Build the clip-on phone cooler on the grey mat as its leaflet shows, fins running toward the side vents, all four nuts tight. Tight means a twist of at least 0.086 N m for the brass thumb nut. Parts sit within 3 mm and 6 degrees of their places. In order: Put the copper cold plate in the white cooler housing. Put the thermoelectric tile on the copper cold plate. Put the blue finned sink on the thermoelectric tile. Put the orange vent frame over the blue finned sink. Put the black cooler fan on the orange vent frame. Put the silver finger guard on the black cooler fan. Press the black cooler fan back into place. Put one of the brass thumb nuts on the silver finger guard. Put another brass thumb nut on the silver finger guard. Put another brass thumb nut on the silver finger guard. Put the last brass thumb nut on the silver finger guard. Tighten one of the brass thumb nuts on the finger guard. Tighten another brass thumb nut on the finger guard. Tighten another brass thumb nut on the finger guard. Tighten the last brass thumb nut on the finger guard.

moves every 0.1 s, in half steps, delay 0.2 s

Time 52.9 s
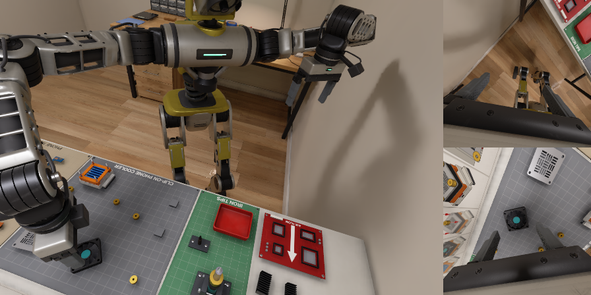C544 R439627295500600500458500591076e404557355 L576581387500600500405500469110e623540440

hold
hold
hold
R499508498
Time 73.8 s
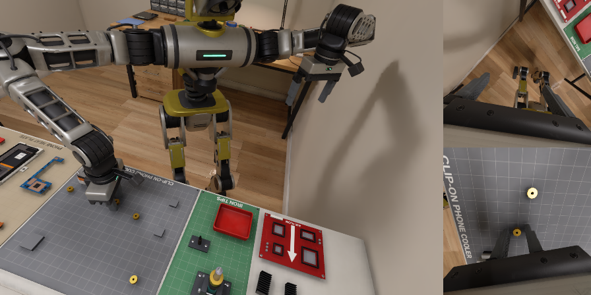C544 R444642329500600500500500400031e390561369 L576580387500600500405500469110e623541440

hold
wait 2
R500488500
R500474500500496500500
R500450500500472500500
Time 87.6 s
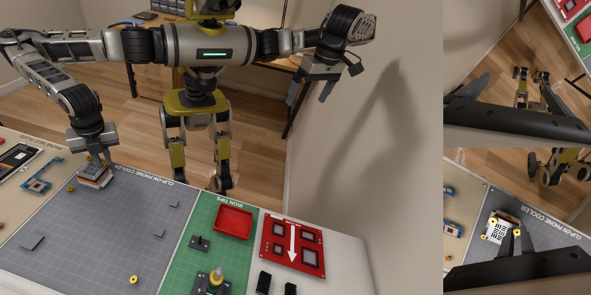C544 R430629353500600500591500542014e375570399 L576581387500600500405500469110e623540440

R500506500500612500500e503504497
R500506500500614500500
R500504500500616500500
R500504500500616500500
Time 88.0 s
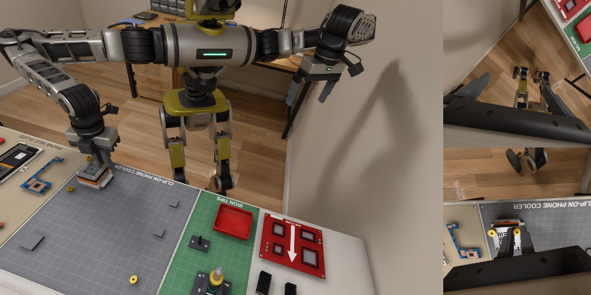C544 R430629353500600500598500480014e375570399 L576581387500600500405500469110e623540440

R500506500500616500500e502504499
R500506500500614500500
R500504500502614499500
R500506500502616499500
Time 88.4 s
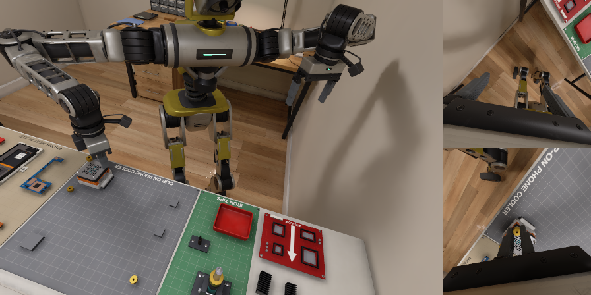C544 R430629353500600500559500419014e375570399 L576581387500600500405500469110e623540440

R500506500500616500500e501506502
R500506500500616500500
R500504500500616500500
R500504500500616500500
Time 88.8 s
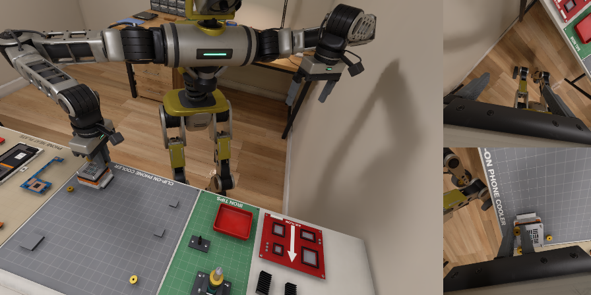C544 R430629353500600500470500405014e375571399 L576580387500600500405500469110e623540440

R500506500500614500500
R500506500500614500500e502504499
R500506500500616500500
R500504500500616500500
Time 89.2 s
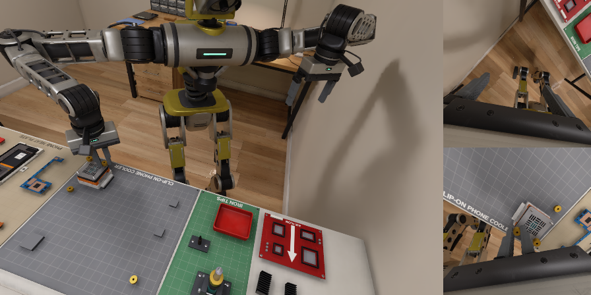C544 R430629353500600500409500458014e375570399 L576581387500600500405500469110e623540440

R500506500500616500500
R500506500500614500500e501508502
R500506500500614500500
R500504500500616500500
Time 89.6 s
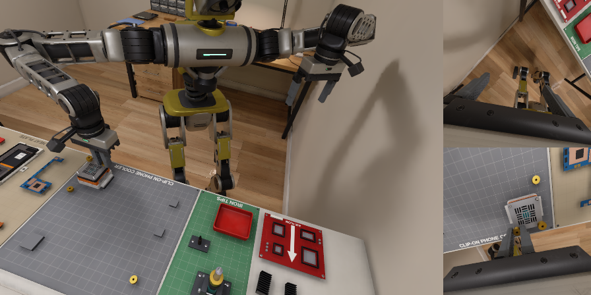C544 R430629353500600500408500540014e375570399 L576581387500600500405500469110e623540440

R500506500500616500500
R500506500500616500500
R500506500500614500500e500504500
R500506500500608500511
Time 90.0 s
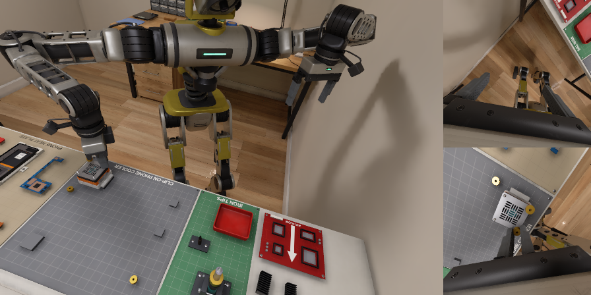C544 R430629353500600500459500591014e375571399 L576581387500600500405500469110e623540440

R500506500500570500500
hold
R500500500
hold
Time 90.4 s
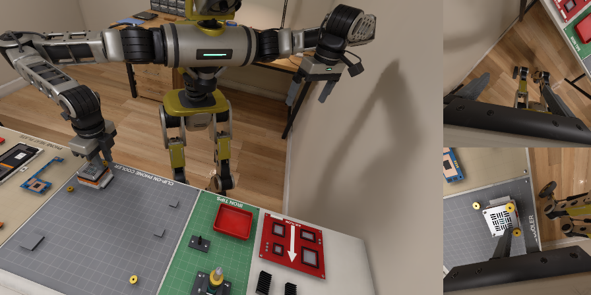C544 R431630353500600500529500596025e375571399 L576581387500600500405500469110e623540440

hold
hold
R500488500500486500500
R500474497500470500507
R508456485500452500500
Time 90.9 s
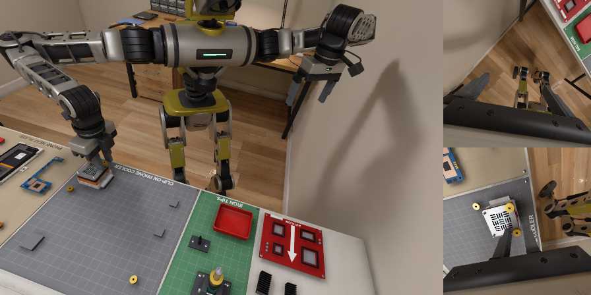C544 R431630353500600500529500596025e375571399 L576581387500600500405500469110e623540440

R519448467500438500500
R534464441500430500500
R544486419500430500500
R550498408500430500500e549440404
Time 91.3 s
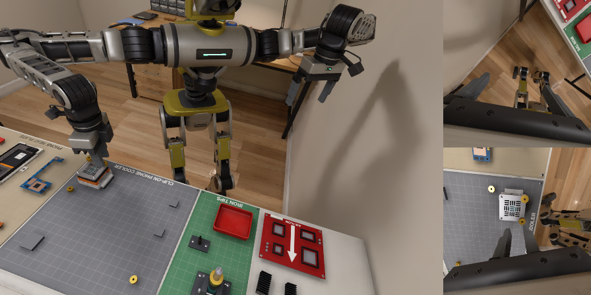C544 R433620348500600499490501599026e376569395 L576581387500600500405500469110e623540440

R552500407500432500500e556446409
R552500407500432500500e564454415
R551502410500430500500
R552500407499430498500
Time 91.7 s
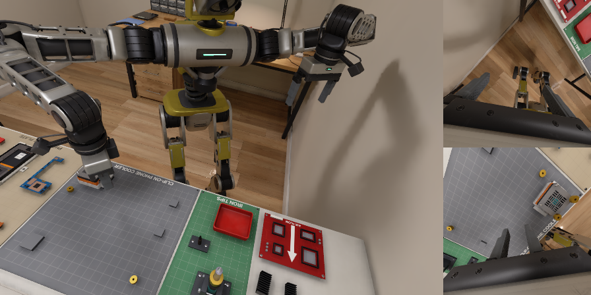C544 R444620329500600500442499582032e385557375 L576581387500600500405500469110e623540440

R550500406499430498500
R549502407499430498500
R549502407499432498500
R552500407497432500500
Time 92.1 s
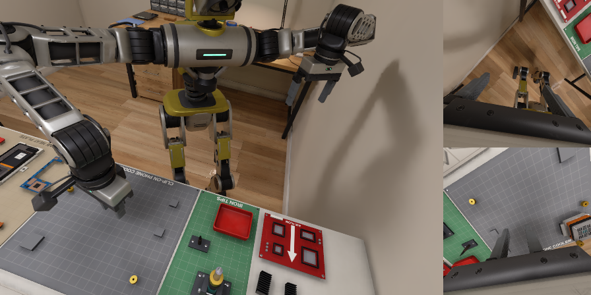C544 R454620309500600501409499542032e401552359 L576581387500600500405500469110e623540440

R550502408497430500500
R544514416499430498500
R536530429500430500500
R520552456498430501500
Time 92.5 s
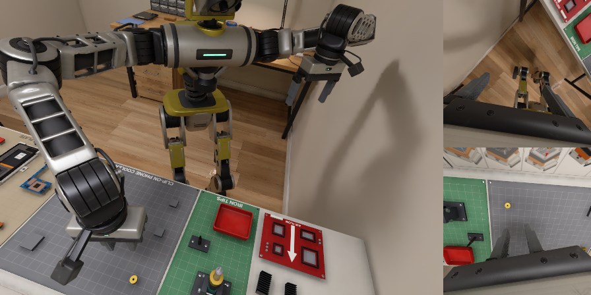C544 R465620290500600500400500492032e419553347 L576581387500600500405500469110e623540440

R507566481497432500500
R498556494497432500500
R496538498497436500500e500512500
R497518500500458500500
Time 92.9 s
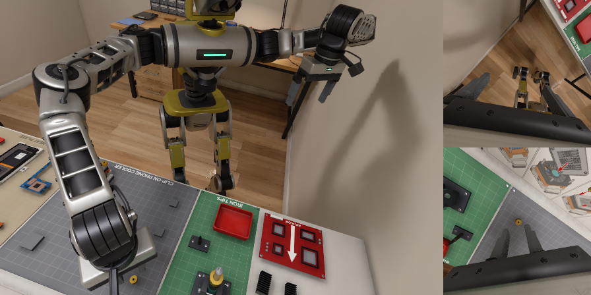C544 R469631282500600501417500444032e433561342 L576581387500600500405500469110e623540440

R500504500500484500500
R500500500
hold
hold
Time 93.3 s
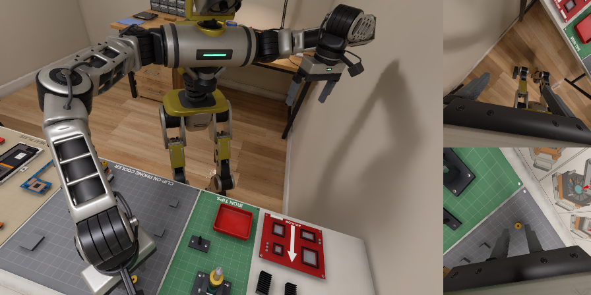C544 R469634282500600500434500425032e433563342 L576581387500600500405500469110e623540440

hold
R499510498
R497518500
R497526500
R499528498
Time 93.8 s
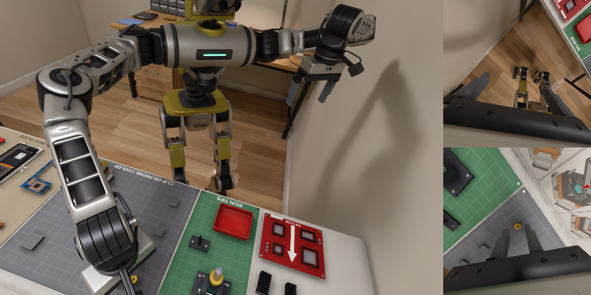C544 R469635282500600500433500426032e433563342 L576581387500600500405500469110e623540440

R499526498
R500518500
R500510500
hold
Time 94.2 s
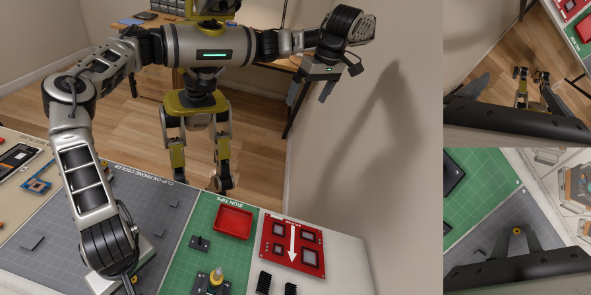C544 R468641282500600500433500426032e434566342 L576581387500600500405500469110e623540440

hold
R500500500500500500476
hold
hold
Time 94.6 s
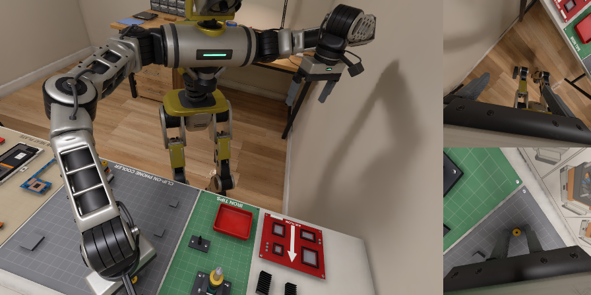C544 R469642282500600500433500426032e434567342 L576581387500600500405500469110e623540440

hold
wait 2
R500490500
R500478500
R500456500
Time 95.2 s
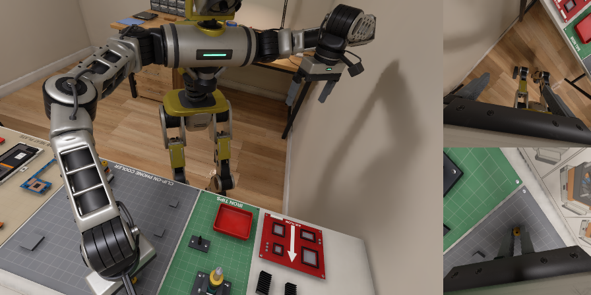C544 R469642282500600500433500426013e434567342 L576581387500600500405500469110e623540440

R500440500
R500432500
R500436500
R500452500
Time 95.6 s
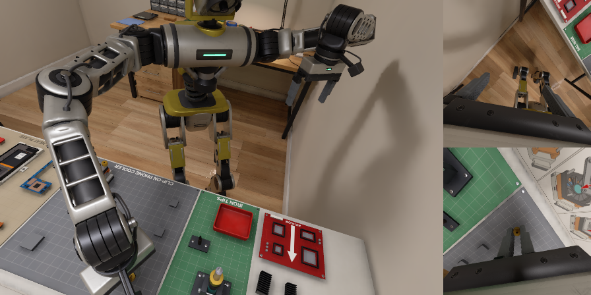C544 R469633282500600500433500425013e433563342 L576581387500600500405500469110e623540440

R500470500
R500486500
hold
hold
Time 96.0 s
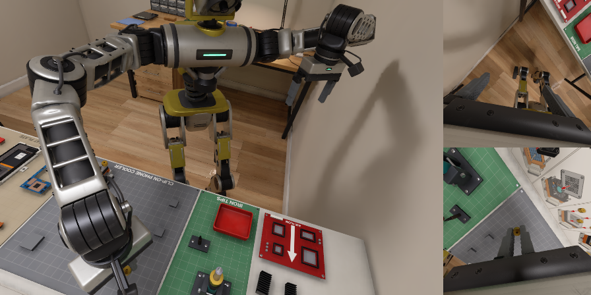C544 R469623282500600500433500426013e432558343 L576581387500600500405500469110e623540440

R500500500
hold
B499500494
B498500483
B497500469
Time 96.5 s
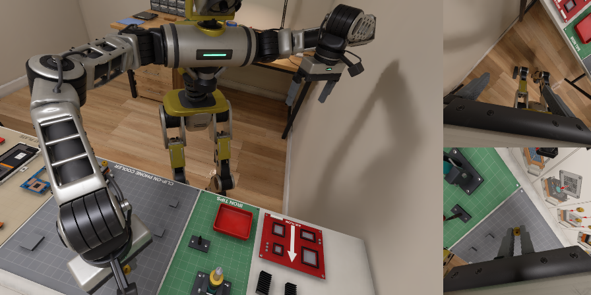C544 R468622282500600500433500426013e432558343 L576581387500600500405500469110e623540440

R497500500 B496500458
R496500501 L499500498 B495500448
B494500439
B493501431
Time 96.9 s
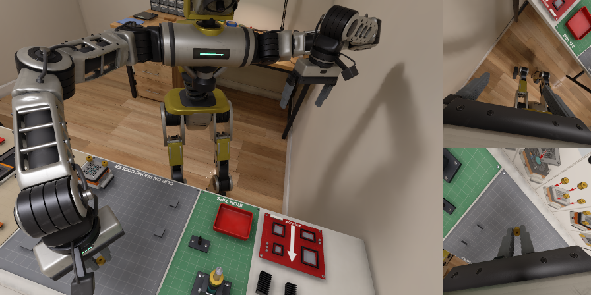C544 R452622287500600500426500433013e423558350 L569581381500600500402500479110e621540431

B493501426
R498500501 L500500500 B493501423
B492500421
L497500500 B492500422
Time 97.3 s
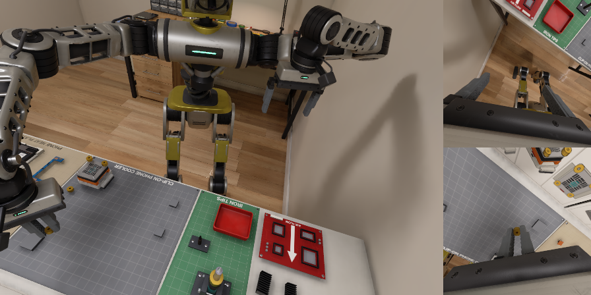C544 R423622300500600500415500447013e405558369 L556581371500600500400500497110e616540409

B493500425
B493501431
R502500499 B494501438
L503500500 B495500447
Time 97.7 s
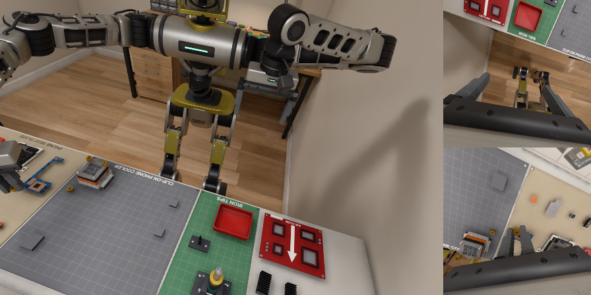C544 R388622327500600500405500470013e389558395 L534581362500600500403500522110e603540386

R502500499 B496500456
B497500468
R502500499 L501500502 B498500480
R503498497
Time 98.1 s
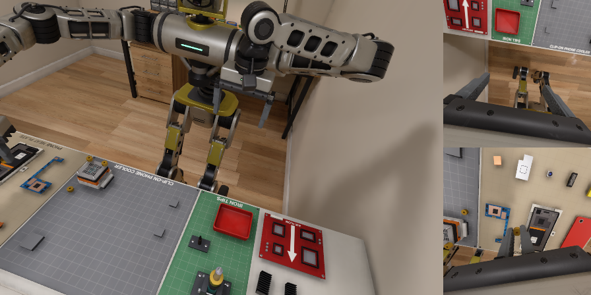C544 R372622345500600500401500484013e382558416 L522581359500600500407500536110e592540371

R503500497 L503500500
hold
hold
hold
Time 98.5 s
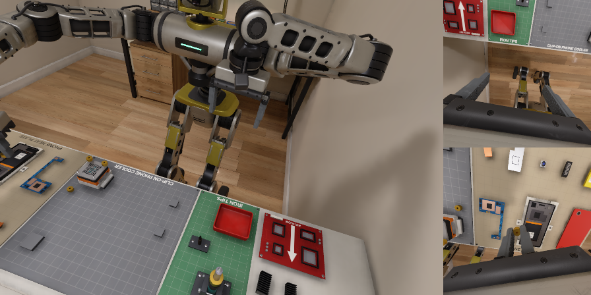C544 R369622349500600500401500487013e381558420 L520581359500600500408500539110e589540369

R510500499
R523498496500494500500
R542496493500458500500
R557496493500420500500
R573496492500402500500
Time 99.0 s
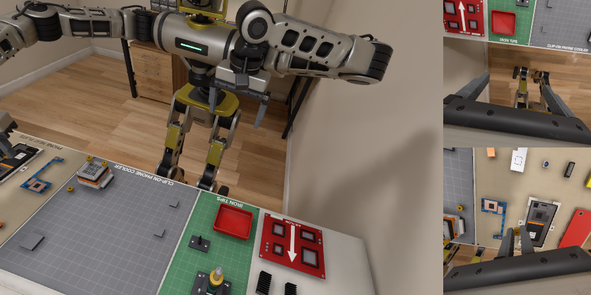C544 R371622349500600500401500486013e381557420 L520581359500600500408500539110e590541369

R581494490500398500500
R587494487502398499500
R589494489502400499500
R590496490500400500500
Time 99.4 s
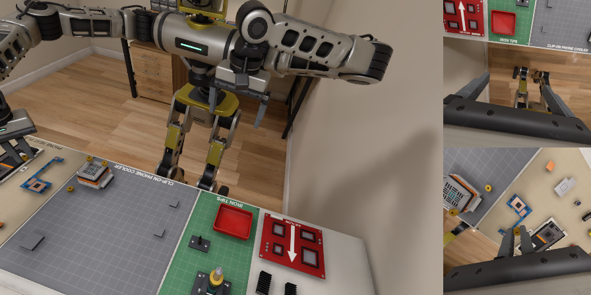C544 R386621347500600500431499428013e382557418 L520581359500600500408500539110e590541369

R589496489499398498500e524492473
R589496489502398499500
R587496487502398499500
R581500490500400500500
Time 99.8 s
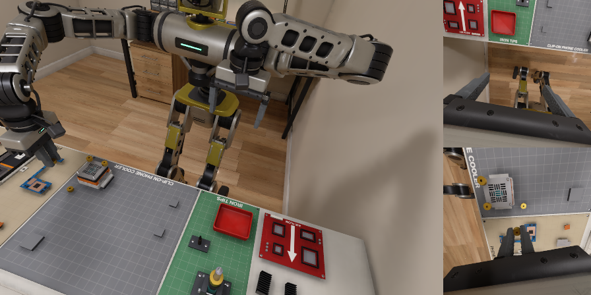C544 R405620344500600500498500400013e386556414 L520581359500600500408500539110e590541369

R571506491499400498500
R554516492499398498500
R536526495500398500500
R517528498500398500500
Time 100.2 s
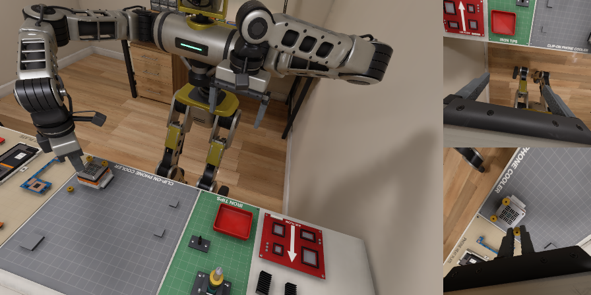C544 R422620342500600500567500426013e393557407 L520581359500600500408500539110e590541369

R507522499500406500500
R500514500500440500500
hold
hold
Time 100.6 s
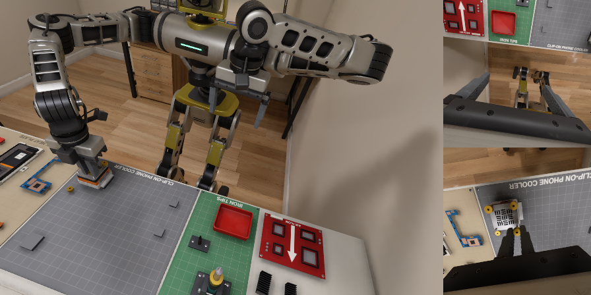C544 R427625341500600500599500490013e395561405 L520581359500600500408500539110e590541369

R500500500500500500500
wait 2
R499504498
R499508498
R499512498
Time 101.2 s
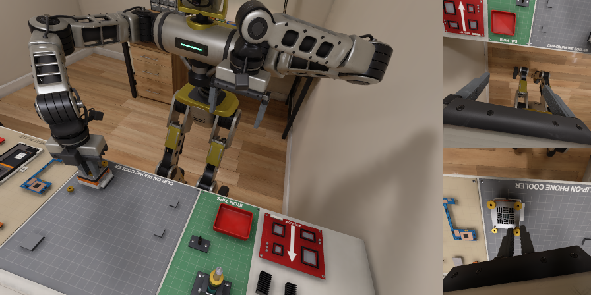C544 R427626341500600500600500500013e395561405 L520581359500600500408500539110e590541369

R500512500
R500510500
R500510500
hold
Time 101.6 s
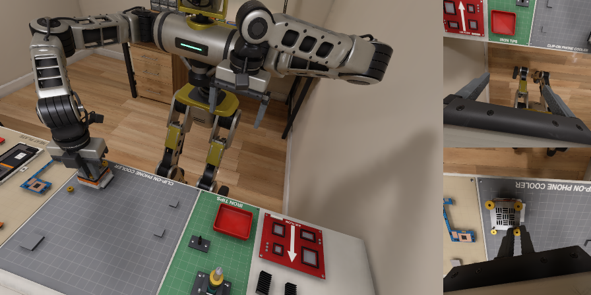C544 R427628341500600500600500500013e395562405 L520581359500600500408500539110e590541369

hold
R498504501500500500500
hold
R498504501500506500500
R500504500500542500500e503492497
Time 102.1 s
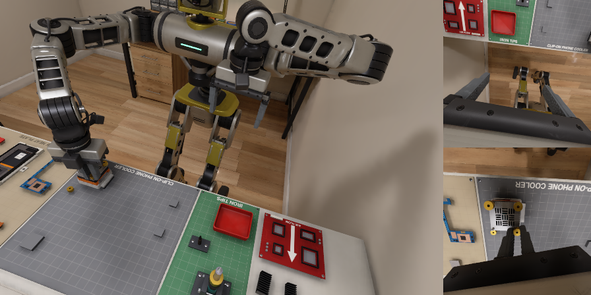C544 R427629341500600500600500500013e395563405 L520581359500600500408500539110e590541369

R500504500500584500500
R500504500502608499500
R500504500502614499500
R500504500500616500500
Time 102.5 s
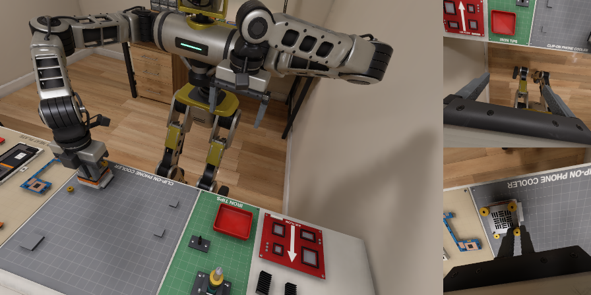C544 R427629341500600500595500470013e395562405 L520581359500600500408500539110e590540369

R500504500500616500500
R500504500500616500500
R500504500500616500500
R500504500499614498500e500492500
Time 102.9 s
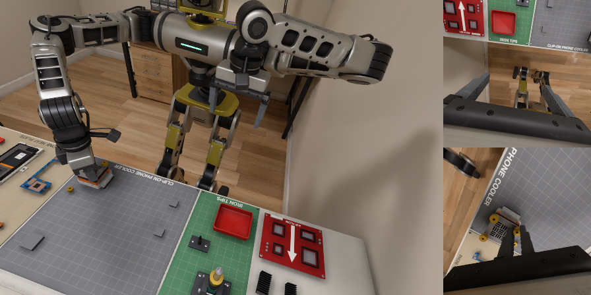C544 R427629341500600500542500409013e396561405 L520581359500600500408500539110e590541369

R500504500499614498500
R500504500500616500500
R500504500500616500500
R500504500500614500500
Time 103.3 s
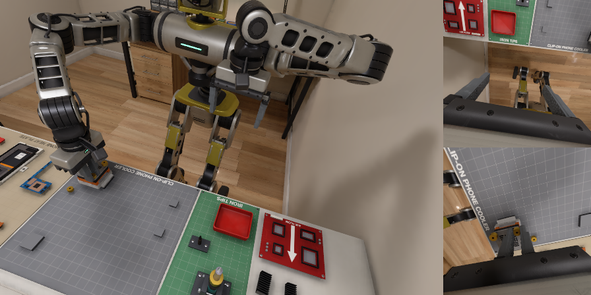C544 R427629341500600500461500408013e396560405 L520581359500600500408500539110e590541369

R500504500500614500500
R500504500500616500500e504486499
R500504500500616500500
R500504500500614500500
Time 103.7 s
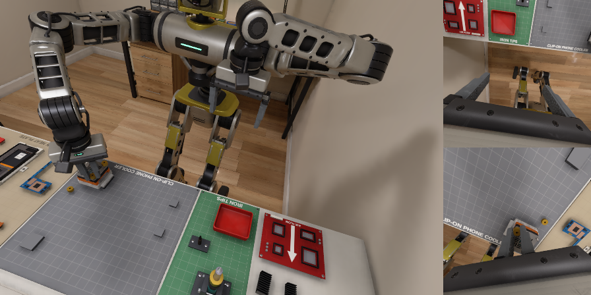C544 R427629341500600500405500468013e396559404 L520581359500600500408500539110e590541369

R499504498500614500500
R499504498500616500500
R499504498500616500500
R500504500500616500500
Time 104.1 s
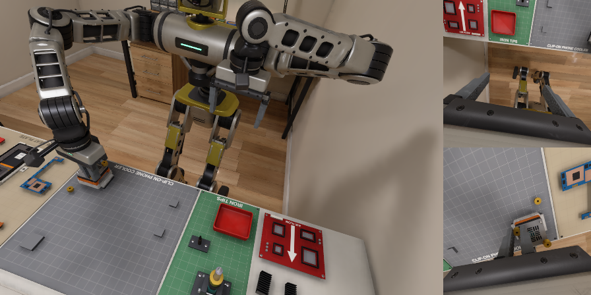C544 R427629341500600500413500548013e397556404 L520581359500600500408500539110e590541369

R500504500500616500500
R500504500500616500500
R500504500500614500500e507488496
R498504501500614500500
